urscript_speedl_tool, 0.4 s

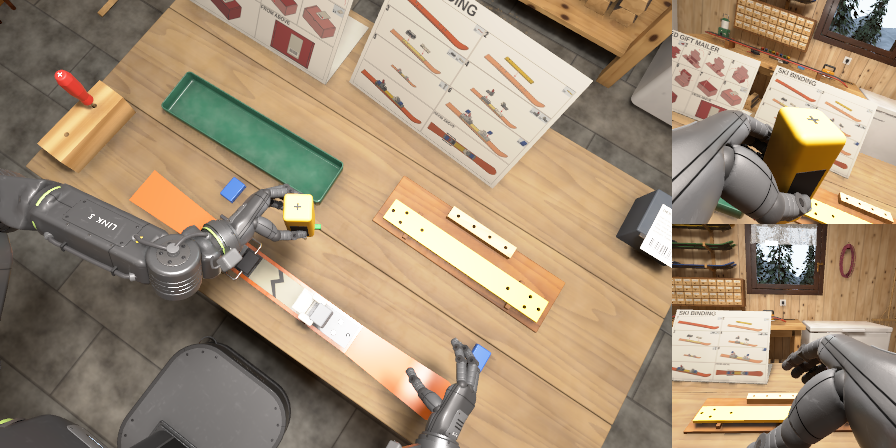R 170 747 -45, -19 65 74, 78 -36 51, 75, tips 13 -4 104, 18 83 105, 3 84 105, -10 84 102, -23 82 89. L -43 679 172, 85 53 -4, -4 0 -100, 36, tips 13 -15 105, 18 -63 105, 4 -64 105, -10 -64 102, -23 -59 92. Base. Camera 972, 2 97 23, 100 -2 0

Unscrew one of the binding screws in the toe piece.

speedl(in_tool([0.000, 0.000, 0.000, 0.00, 0.00, 0.00]), a=5) # right
rq_move(17) # right
set_thumb([0.000, 0.000, 0.000]) # right
set_index([0.000, 0.000, 0.000]) # right
set_middle([0.000, 0.000, 0.000]) # right
set_ring([0.000, 0.000, 0.000]) # right
set_little([0.000, 0.000, 0.000]) # right
speedl(in_tool([0.025, 0.267, 0.175, -1.20, -0.01, 0.78]), a=5) # left
rq_move(188) # left
set_thumb([0.000, 0.000, 0.000]) # left
set_index([0.000, 0.000, 0.000]) # left
set_middle([0.000, 0.000, 0.000]) # left
set_ring([0.000, 0.000, 0.000]) # left
set_little([0.000, 0.000, 0.000]) # left
set_base([0.000, 0.000, 0.000])
